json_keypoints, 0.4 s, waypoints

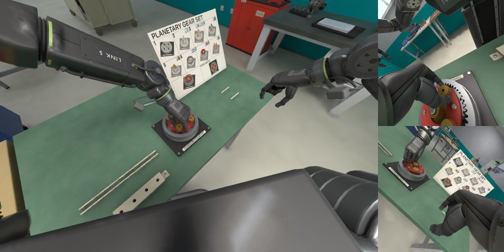R 351 -342 181, 1 0 -100, 82 58 1, 25, tips 12 13 105, 12 66 106, 5 36 62, -9 33 55, -18 33 50. L 378 -39 82, 0 1 -100, 64 77 1, 13, tips 14 -20 104, 13 -54 105, 5 -38 53, -8 -35 48, -18 -35 43. Base. Head -13 57. Camera 120 -18 482, 53 -12 -84, -22 -98 0
{"right": {"points": [350.1, -341.8, 301.4, 332.7, -354.5, 181.2, 369.5, -328.6, 181.5], "thumb": [12.5, 13.4, 104.6], "index": [12.4, 65.8, 105.7], "middle": [5.1, 36.2, 62.1], "ring": [-8.7, 33.5, 55.3], "little": [-18.1, 32.9, 50.2]}, "left": {"points": [377.2, -40.1, 201.6, 388.2, -26.4, 81.7, 366.9, -52.0, 81.5], "thumb": [13.7, -19.7, 104.4], "index": [13.2, -53.7, 105.4], "middle": [5.1, -37.6, 52.8], "ring": [-7.9, -34.9, 47.5], "little": [-18.2, -34.7, 42.6]}, "base": [0.0, 0.0, 0.000], "head": [-0.218, 0.993]}

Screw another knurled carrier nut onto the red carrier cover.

{"right": {"points": [350.9, -341.2, 301.3, 333.4, -354.1, 181.2, 370.3, -328.1, 181.5], "thumb": [12.6, 14.4, 104.6], "index": [12.4, 65.0, 105.7], "middle": [4.8, 36.8, 61.7], "little": [-17.9, 32.9, 50.3]}, "left": {"points": [380.0, -39.5, 202.0, 374.3, -20.3, 82.1, 385.1, -58.0, 81.9], "thumb": [13.2, -14.4, 104.4], "index": [13.4, -55.7, 105.2], "ring": [-8.0, -34.3, 48.3], "little": [-17.8, -34.0, 43.2]}, "base": [0.1, 0.1, -0.001], "head": [-0.215, 0.992]}
